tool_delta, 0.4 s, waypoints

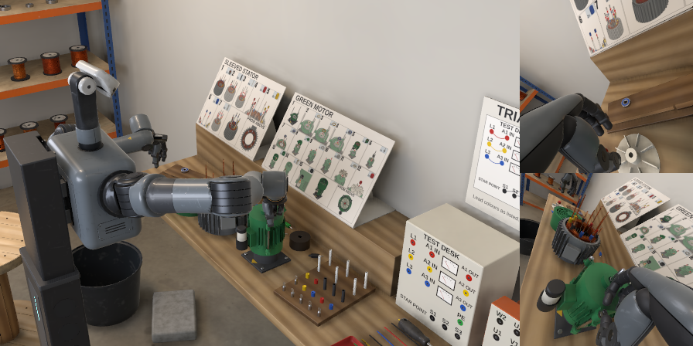R 35 1107 1705, 0 100 -1, 6 1 100, 5, tips 17 31 108, 25 61 109, 6 44 75, -13 40 66. L -388 1173 2236, 0 100 -1, -21 -1 -98, 36, tips 17 -20 123, 26 -73 125, 6 -73 125, -13 -40 67. Base. Camera 1292, 0 48 88, 100 0 0

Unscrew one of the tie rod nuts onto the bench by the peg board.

R501498500500500563499t500500500i500500500m500500500r500500500 L500500500500500500499t500500500i500501500m500500500r500500500 B500500500
